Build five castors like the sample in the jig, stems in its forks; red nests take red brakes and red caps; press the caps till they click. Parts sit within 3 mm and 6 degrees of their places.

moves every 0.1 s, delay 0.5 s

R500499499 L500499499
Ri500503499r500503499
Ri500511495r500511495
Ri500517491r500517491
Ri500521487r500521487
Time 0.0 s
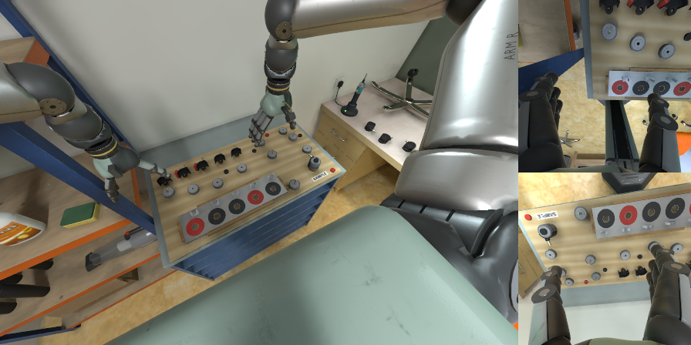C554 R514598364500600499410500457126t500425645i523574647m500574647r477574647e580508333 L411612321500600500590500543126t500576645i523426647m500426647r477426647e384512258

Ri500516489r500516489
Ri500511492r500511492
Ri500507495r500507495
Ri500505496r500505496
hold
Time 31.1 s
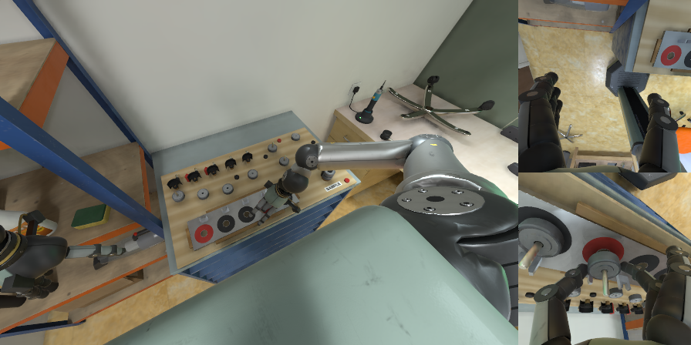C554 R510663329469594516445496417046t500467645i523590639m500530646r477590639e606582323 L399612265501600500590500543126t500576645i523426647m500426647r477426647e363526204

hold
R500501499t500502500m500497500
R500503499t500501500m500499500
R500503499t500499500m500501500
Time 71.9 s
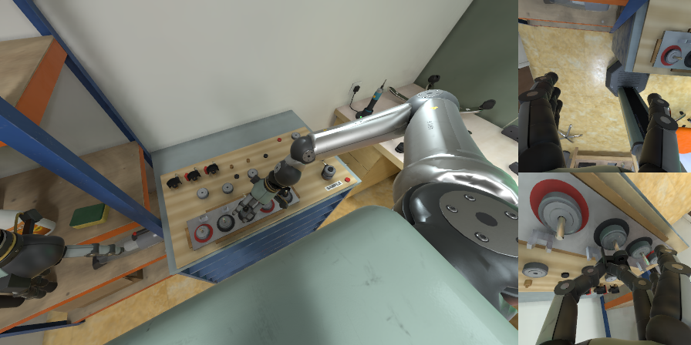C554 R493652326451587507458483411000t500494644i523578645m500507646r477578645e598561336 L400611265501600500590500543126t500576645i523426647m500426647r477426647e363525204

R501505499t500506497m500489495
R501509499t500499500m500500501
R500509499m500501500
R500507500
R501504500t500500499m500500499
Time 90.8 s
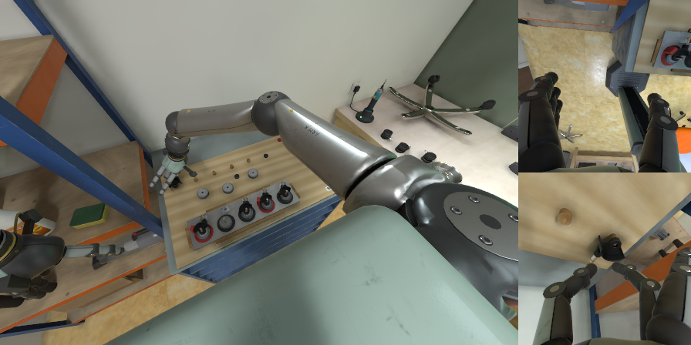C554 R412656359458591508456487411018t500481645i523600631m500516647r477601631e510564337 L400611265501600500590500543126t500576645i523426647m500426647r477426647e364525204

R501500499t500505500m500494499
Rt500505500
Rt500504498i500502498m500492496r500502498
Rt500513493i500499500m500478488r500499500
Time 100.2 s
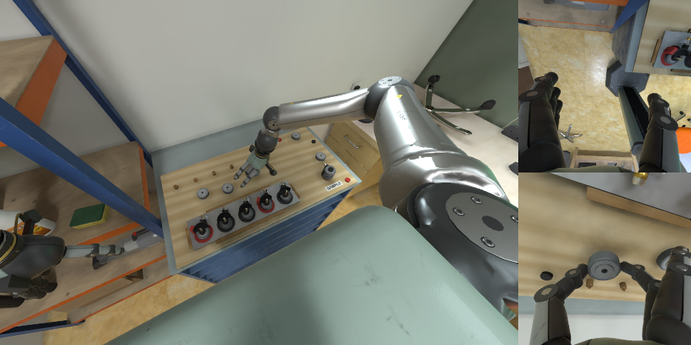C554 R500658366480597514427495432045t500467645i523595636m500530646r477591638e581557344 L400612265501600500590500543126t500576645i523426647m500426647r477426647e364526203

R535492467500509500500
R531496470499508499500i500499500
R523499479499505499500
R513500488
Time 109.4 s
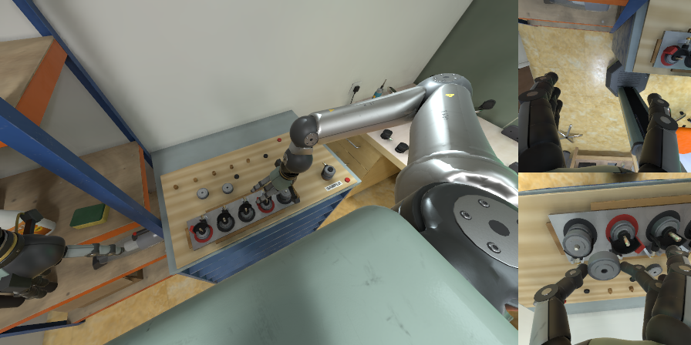C554 R515645334485597519410495456045t500467645i523589639m500530646r477589639e590552341 L399611265500600500590500543126t500576645i523426647m500426647r477426647e363525204

hold
hold
R501499499
R501502499
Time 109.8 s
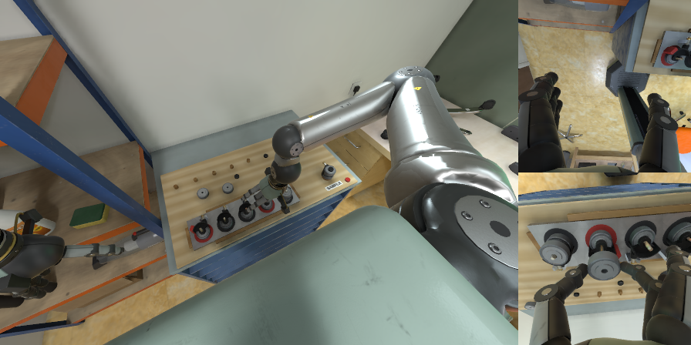C554 R510646328485597519410495456045t500467645i523589639m500530646r477589639e583552344 L400611265501600500590500543126t500576645i523426647m500426647r477426647e363525204

R502507500501500500500
R502509500502500500500
R501509500
R501508500
R501507499
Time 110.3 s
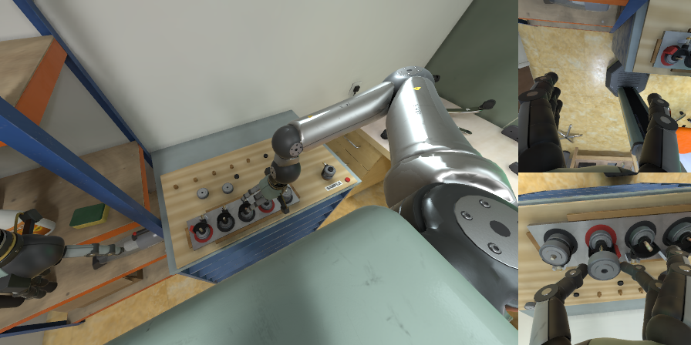C554 R510646329485597519410495456045t500467645i523589639m500530646r477589639e583553344 L400611265501600500590500543126t500576645i523426647m500426647r477426647e363525204

R501506499
R501506499
R500504499
R500501499
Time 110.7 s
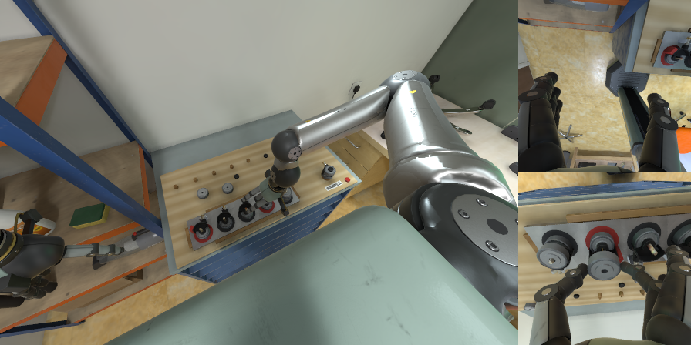C554 R510650329485597521410496456045t500467645i523589639m500530646r477589639e583555344 L400611265501600500590500543126t500576645i523426647m500426647r477426647e363525204

hold
hold
hold
hold
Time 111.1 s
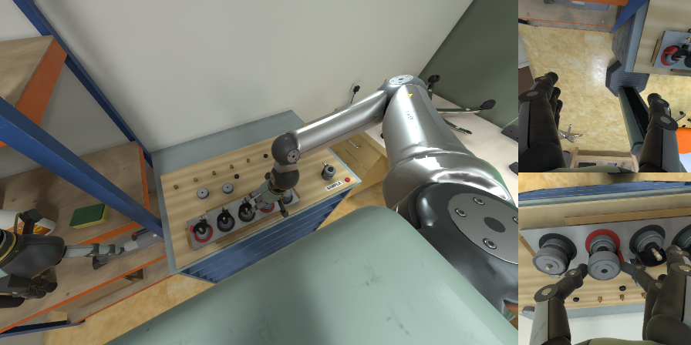C554 R510653329485597521410496456045t500467645i523589639m500530646r477589639e583557344 L400611265501600500590500543126t500576645i523426647m500426647r477426647e363525204

R502500500
hold
hold
hold
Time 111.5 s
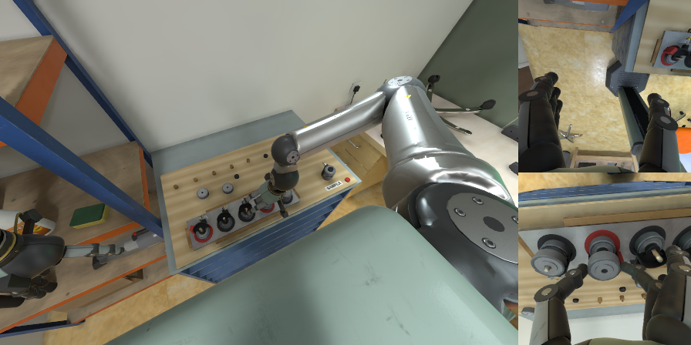C554 R510653329485597521410496456045t500467645i523589639m500530646r477589639e583557344 L400611265501600500590500543126t500576645i523426647m500426647r477426647e363525204

R501504499t500502500m500497500
R501509499t500499500m500499500
R501510499m500501500
R501508499t500499500
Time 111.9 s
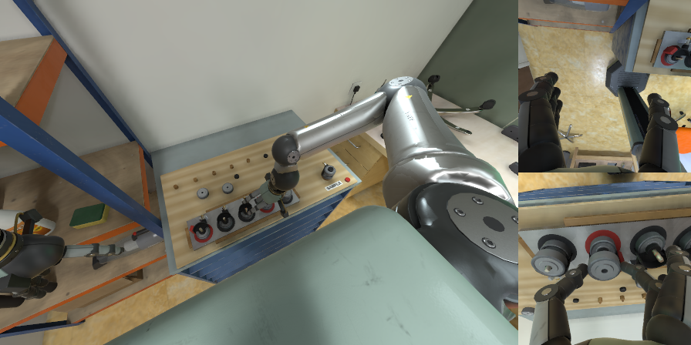C554 R510653329485597521410496456045t500467645i523589639m500530646r477589639e583557343 L400611265501600500590500543126t500576645i523426647m500426647r477426647e363525204

R501504499t500499500m500501500
R501500499t500498500m500501500
R501495499t500495500i500501499m500505500r500501499
R501490501t500492500i500507495m500508500r500507495
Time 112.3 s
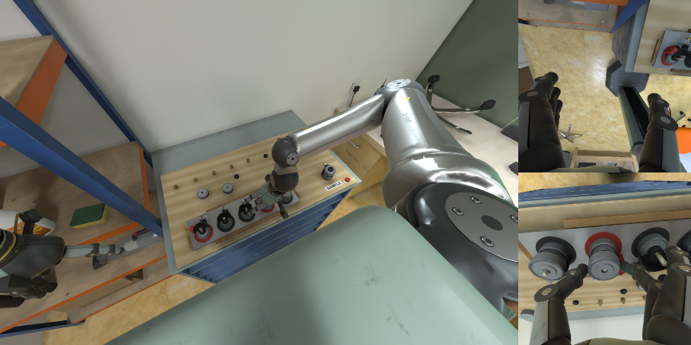C554 R511656329485597521410496456047t500466645i523589639m500531647r477589639e583560343 L400611265501600500590500543126t500576645i523426647m500426647r477426647e363525204

R504486508501500501500t500492500i500510493m500508500r500509494
R508484517r500508494
R514487530502500501500i500507495m500503500r500507495
R519492542502500501500r500506496
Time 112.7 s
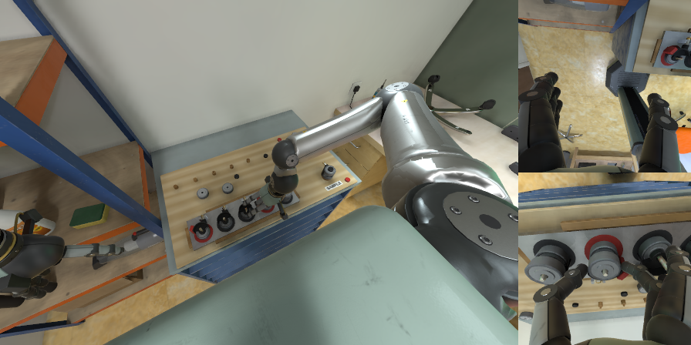C554 R511657329485597521410496456051t500465645i523589639m500533647r477589639e584560343 L400611265501600500590500543126t500576645i523426647m500426647r477426647e363525204

R522496547502500502500i500503497e534492480
R523498549503500502500
R522499551503500502500r500501499
R521501549502500501500
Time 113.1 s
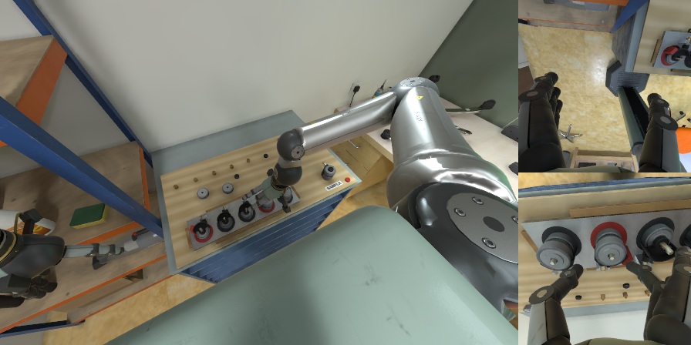C554 R515651339484596523410496456066t500457645i523600631m500541647r477600631e592556340 L400611265501600500590500543126t500576645i523426647m500426647r477426647e364525204

R522501550503500501500
R522502550503500502500
R522502550503500502500
R522502549503500502500
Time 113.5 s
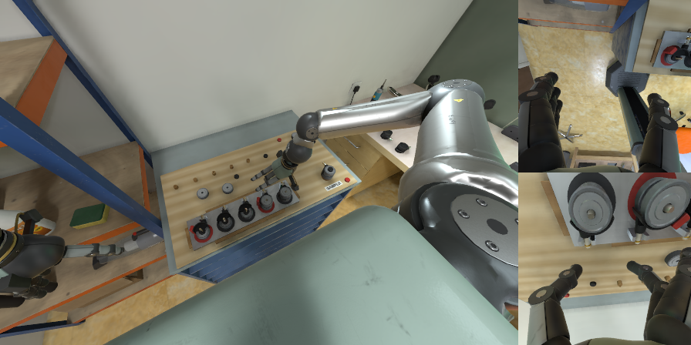C554 R523650359482595526411495455067t500457645i523602629m500541647r477601631e605554332 L399611265501600500590500543126t500576645i523426647m500426647r477426647e363525204

R522503549503500502500e495499504
R521504549
R521503550503500501500
R521504549503500502500
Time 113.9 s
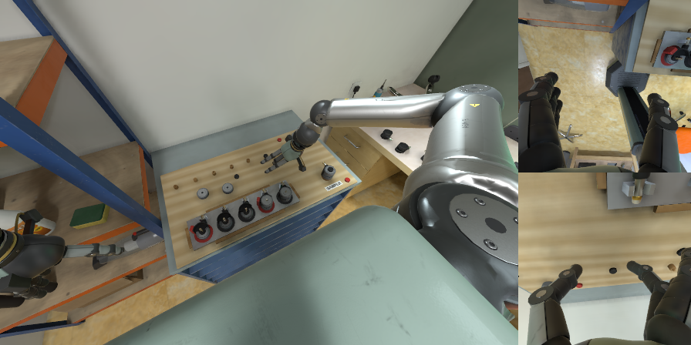C554 R533652381479594529411494455067t500457645i523602629m500541647r477601630e609554329 L399611265501600500590500543126t500576645i523426647m500426647r477426647e363525204

R522504549
R521505548502500501500
R519504545503500501500
R518504540
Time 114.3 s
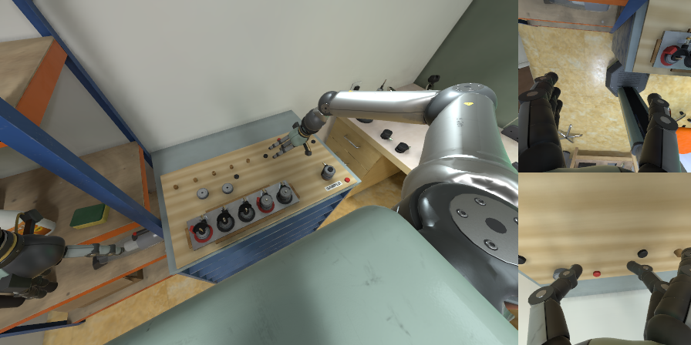C554 R542654404477592532411494454067t500457645i523602629m500541647r477601630e605555331 L399611265500600500590500543126t500576645i523426647m500426647r477426647e363525204

R512502528
R507501516
R504500506
hold
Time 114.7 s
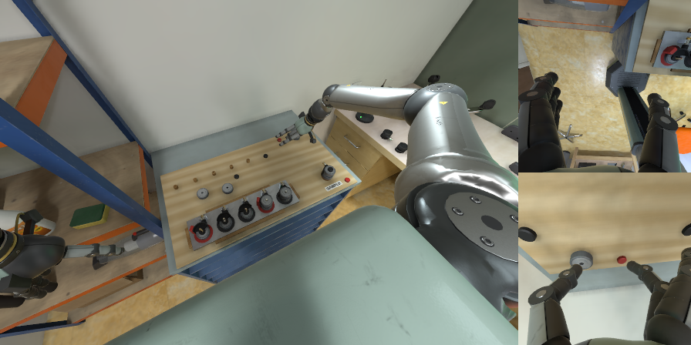C554 R551656425475591534412493454067t500457645i523602629m500541647r477601630e596558337 L399611265500600500590500543126t500576645i523426647m500426647r477426647e363525203

hold
hold
R500508501t500502500m500498500r500501499
R500518502t500505500m500495500
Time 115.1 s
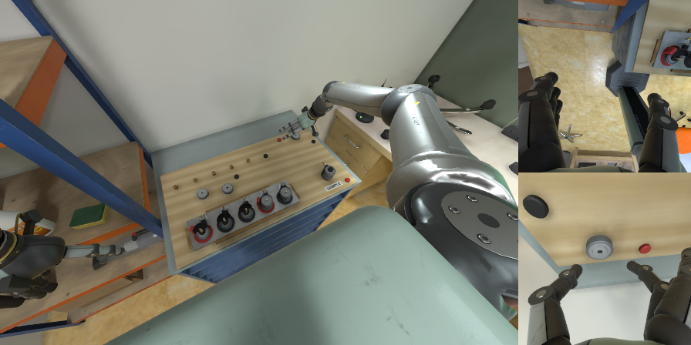C554 R555657434475590535412493454067t500457645i523602629m500541647r477601630e588561340 L400611265501600500590500543126t500576645i523426647m500426647r477426647e363525203

R499521501
R500518500501501500500t500505500m500495500
R500513499t500505500m500495500
R501507498t500505500m500495500
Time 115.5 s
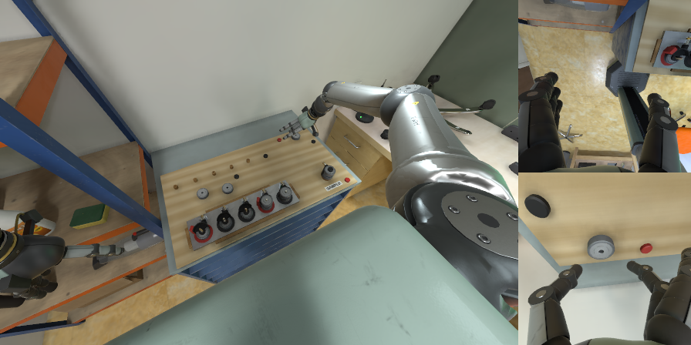C554 R555659435475590535411494454066t500457645i523602629m500541647r477601630e587562341 L399611265500600500590500543126t500576645i523426647m500426647r477426647e363525204

R500502499t500505500m500495500
Rt500505500m500495500
Rt500505500m500495500
Rt500505500m500495500
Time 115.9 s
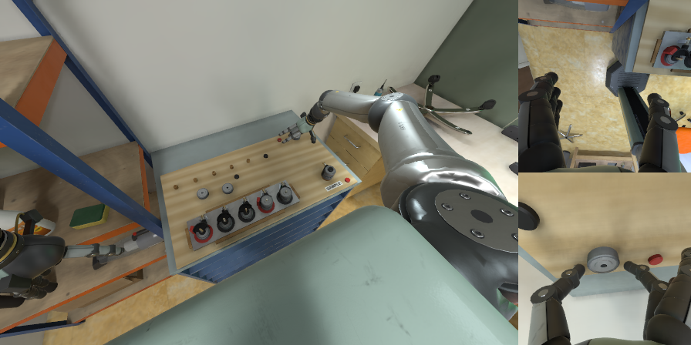C554 R555667435476590535411494455055t500462645i523602629m500535647r477601631e584567341 L400611265501600500590500543126t500576645i523426647m500426647r477426647e363525203

Rt500501500m500498500
R499499498t500504499i500497503m500494498r500500499
R499496498i500496504r500498502
R498490496t500506499i500494505r500497503
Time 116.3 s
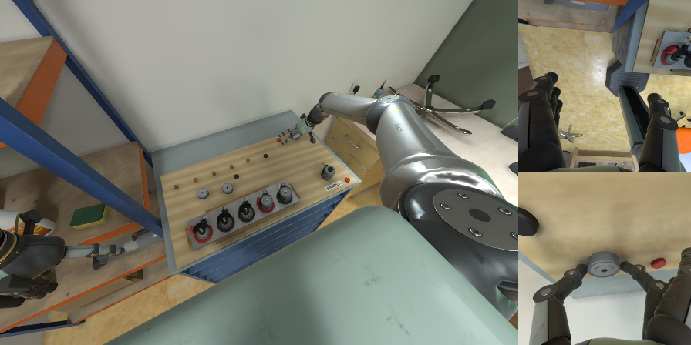C554 R556668436476590536411494455047t500465645i523602629m500530647r477601631e583567342 L399611265500600500590500543126t500576645i523426647m500426647r477426647e363525204

R495483490i500494505m500495499r500498502e513485497
R491478480t500505499i500495504r500498502
R485478468i500495504m500494499
R479480460
R476483456
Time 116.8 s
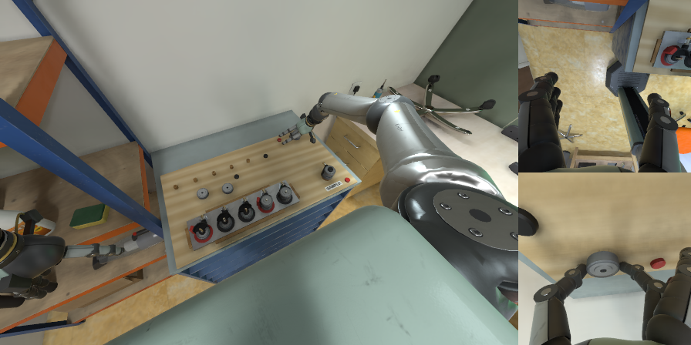C554 R555667435476590536411494455045t500466645i523600631m500529646r477598633e584566341 L400611265501600500590500543126t500576645i523426647m500426647r477426647e363525203

R475486455i500500499r500499501
R474488454
R473489453i500499500
R474491452i500497502e509495494
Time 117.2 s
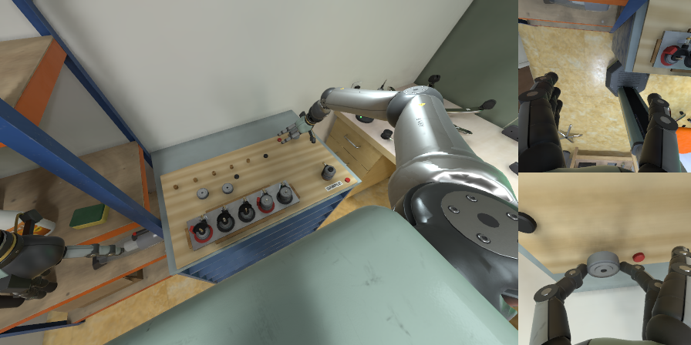C554 R550659425476590536411494455045t500467645i523594637m500529646r477596635e597558336 L400611265501600500590500543126t500576645i523426647m500426647r477426647e363525203

R475492453e505494497
R475493453
R474493452
R474494453
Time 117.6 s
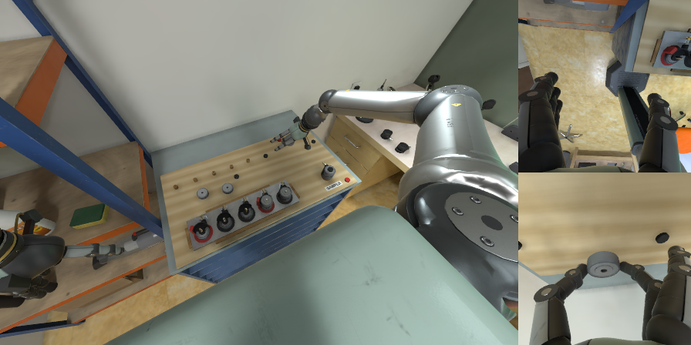C554 R539653406476590536411494455045t500467645i523592637m500529646r477595636e606556331 L399611265501600500590500543126t500576645i523426647m500426647r477426647e363525204

R474494453
R474495452
R474496453
R474496453e476500518
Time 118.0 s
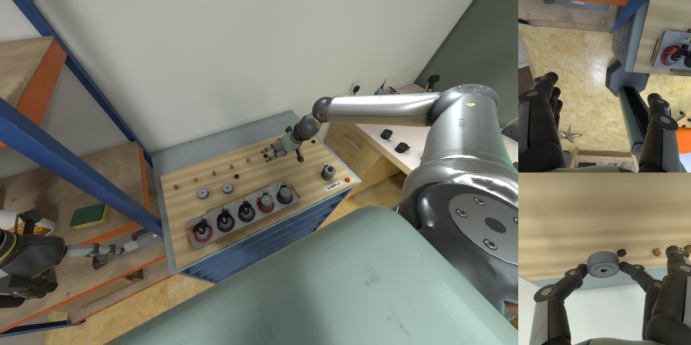C554 R527650385476590536411494455045t500467645i523589639m500529646r477594636e607555330 L399611265500600500590500543126t500576645i523426647m500426647r477426647e363525204

R474496453e466499520
R474496454e460501523
R474497452500500500500e450502524
R474498452e438500524
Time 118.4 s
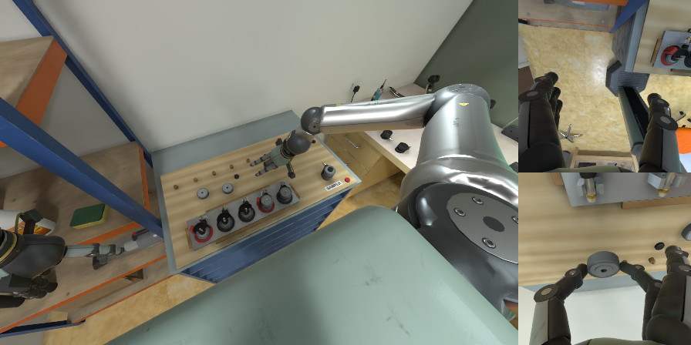C554 R515648364476590536411494455045t500467645i523589639m500529646r477594636e602556334 L399611265500600500590500543126t500576645i523426647m500426647r477426647e363525204

R474498453500500500500e423490521
R476499456e416480515
R481500463e420475505 Le500500501
R487500473e438479498
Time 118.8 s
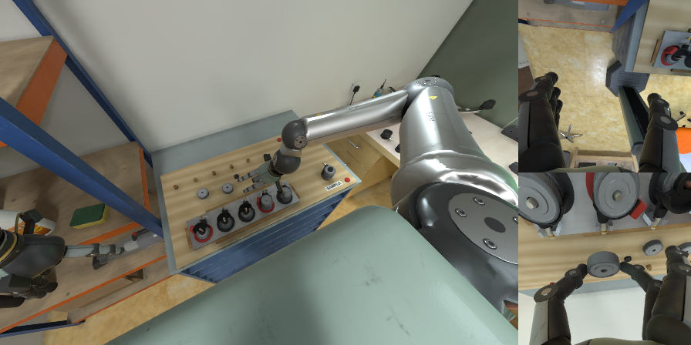C554 R502646341475590536411494455045t500467645i523589639m500529646r477594636e585556343 L399611265500600500590500543126t500576645i523426647m500426647r477426647e363525204

R494501483e460483495
R498499492e481489497
Re496495499
R502500499499500500500
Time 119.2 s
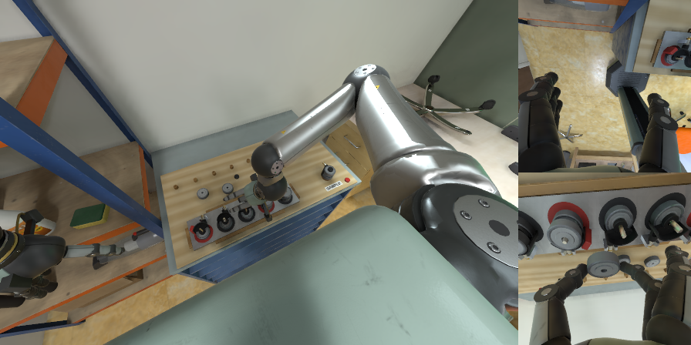C554 R493647325475590536411494454045t500467645i523589639m500529646r477594636e550550349 L400612265500600500590500543126t500576645i523426647m500426647r477426647e363526204

hold
R500499499
R500500499
R501504499501500500500
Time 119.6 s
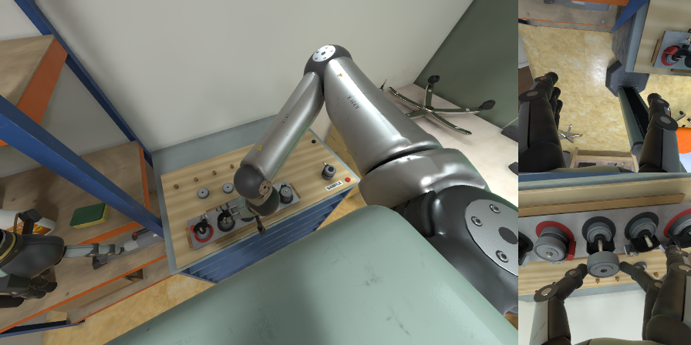C554 R490646319476590536411494455045t500467645i523589639m500529646r477594636e539544348 L400611265501600500590500543126t500576645i523426647m500426647r477426647e364525204

R501508500
R501509500501500501500
R502509500
R502507500501500500500
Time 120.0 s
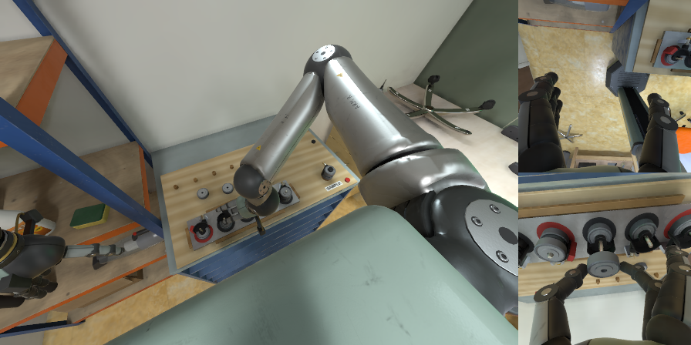C554 R490646319476590536411494455045t500467645i523589639m500529646r477594636e539544348 L400611265501600500590500543126t500576645i523426647m500426647r477426647e364525204

R501506499
R501506499
R501505499
R501503499
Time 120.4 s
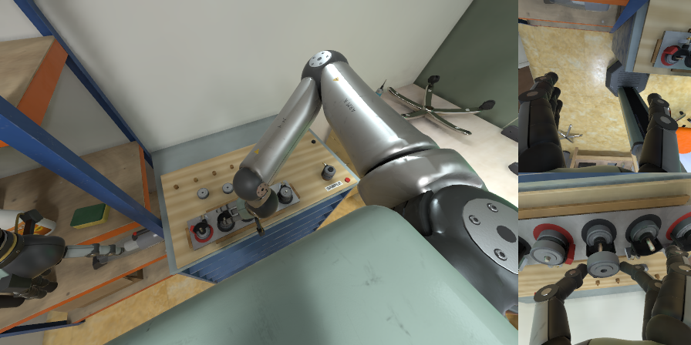C554 R490650319475590537411494455045t500467645i523589639m500529646r477594636e538548348 L400611265501600500590500543126t500576645i523426647m500426647r477426647e364525204

hold
hold
hold
R501504499t500502500m500497500
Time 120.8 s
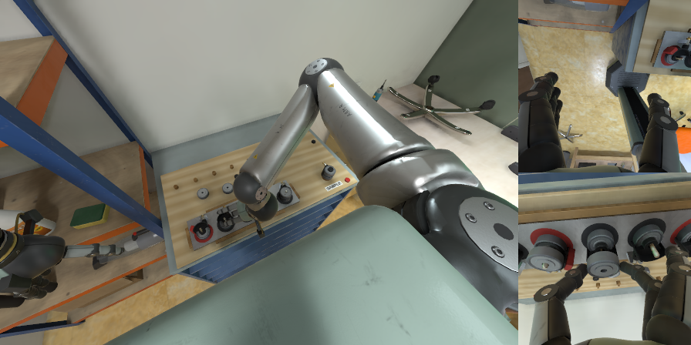C554 R490653319476589537411495455045t500467645i523589639m500529646r477594636e538551348 L400611265501600500590500543126t500576645i523426647m500426647r477426647e364525204

R501509499t500501500m500500501
R502510499t500499500m500501500
R502507499
R501503500t500499500m500501499
